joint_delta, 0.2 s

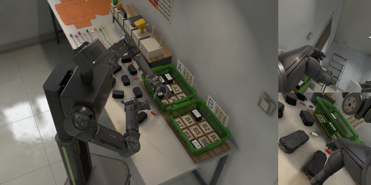R joints 49 -7 -98 98 23 -67 48, 268 234 859, 0 -1 -100, 45 90 -1, 81, tips 13 -15 101, 17 94 102, 3 95 103, -10 95 99, -24 92 83. L joints 3 79 -44 111 34 54 90, 390 223 1056, 0 -100 0, -87 0 -50, 66, tips 13 0 105, 18 -78 106, 3 -78 105, -10 -79 102, -23 -78 90. Torso joints 781. Base. Camera 543 -971 2370, -16 66 -73, 97 25 1

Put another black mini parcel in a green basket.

R429508519458450526452500m500500500l500500500 L500501500501501500500499i500500500m500500500r500500500l500499499 T499 B500500500
